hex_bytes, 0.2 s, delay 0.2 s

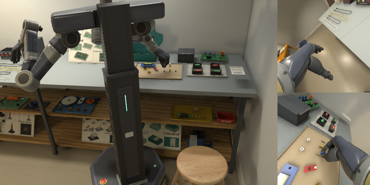R 134 696 1570, 3 99 13, 98 0 -20, 0, tips 10 42 123, 17 54 125, 6 44 67, -10 40 59, -21 40 54. L -694 518 1343, 0 100 0, 96 0 -28, 96, tips 15 12 123, 21 -106 124, 4 -106 125, -13 -107 122, -28 -104 102. Base. Camera 1545, -3 50 87, 100 6 0

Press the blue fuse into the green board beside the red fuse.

87BA3372B8097FE85AFFF800800800800800800800800800800800800800800800800800800800800800000800800800800800800800800800800800800800800800800800800
